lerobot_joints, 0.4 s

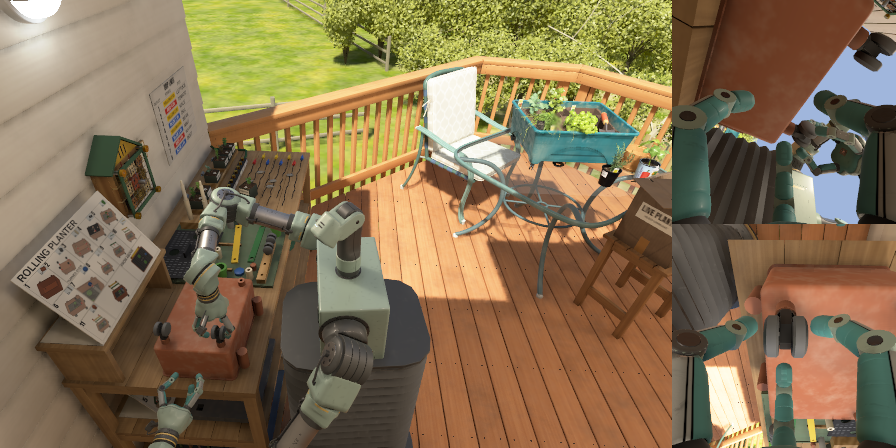R joints 106 17 -97 111 -107 101 -83, 408 -22 1009, -1 -2 -100, 81 -59 1, 56, tips 0 -36 147, 31 18 147, -31 18 147. L joints 35 28 -31 70 -81 97 -58, 499 81 901, -12 -99 0, 86 -10 50, 62, tips 0 39 147, 34 -19 146, -34 -19 146. Torso joints 354. Base. Camera 110 756 1999, -5 -79 -61, -100 6 1
{"right_j1.pos": 106.0, "right_j2.pos": 17.2, "right_j3.pos": -96.6, "right_j4.pos": 111.0, "right_j5.pos": -107.5, "right_j6.pos": 101.3, "right_j7.pos": -83.1, "right_grip.pos": 39, "right_thumb_x.pos": 0.0, "right_thumb_y.pos": -35.8, "right_thumb_z.pos": 146.7, "right_index_x.pos": 31.2, "right_index_y.pos": 18.0, "right_index_z.pos": 146.9, "right_middle_x.pos": -31.1, "right_middle_y.pos": 18.0, "right_middle_z.pos": 146.8, "left_j1.pos": 34.7, "left_j2.pos": 27.8, "left_j3.pos": -31.2, "left_j4.pos": 70.5, "left_j5.pos": -81.5, "left_j6.pos": 96.9, "left_j7.pos": -58.0, "left_grip.pos": 43, "left_thumb_x.pos": 0.0, "left_thumb_y.pos": 39.0, "left_thumb_z.pos": 146.5, "left_index_x.pos": 33.7, "left_index_y.pos": -19.4, "left_index_z.pos": 146.2, "left_middle_x.pos": -33.7, "left_middle_y.pos": -19.4, "left_middle_z.pos": 146.2, "t1.pos": 354.1, "forward.pos": 0.0, "left.pos": 0.0, "turn_left.pos": 0.0}

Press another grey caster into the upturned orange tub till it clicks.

{"right_j1.pos": 111.8, "right_j2.pos": 25.7, "right_j3.pos": -94.2, "right_j4.pos": 115.4, "right_j5.pos": -103.4, "right_j6.pos": 106.1, "right_j7.pos": -79.8, "right_grip.pos": 41, "right_thumb_x.pos": 0.0, "right_thumb_y.pos": -36.7, "right_thumb_z.pos": 146.7, "right_index_x.pos": 32.1, "right_index_y.pos": 18.1, "right_index_z.pos": 146.9, "right_middle_x.pos": -31.3, "right_middle_y.pos": 18.1, "right_middle_z.pos": 146.9, "left_j1.pos": 34.7, "left_j2.pos": 27.8, "left_j3.pos": -31.2, "left_j4.pos": 70.5, "left_j5.pos": -81.5, "left_j6.pos": 96.8, "left_j7.pos": -58.0, "left_grip.pos": 44, "left_thumb_x.pos": 0.0, "left_thumb_y.pos": 38.8, "left_thumb_z.pos": 146.5, "left_index_x.pos": 33.6, "left_index_y.pos": -19.5, "left_index_z.pos": 146.4, "left_middle_x.pos": -33.6, "left_middle_y.pos": -19.5, "left_middle_z.pos": 146.4, "t1.pos": 354.1, "forward.pos": 0.1, "left.pos": 0.2, "turn_left.pos": 0.0}
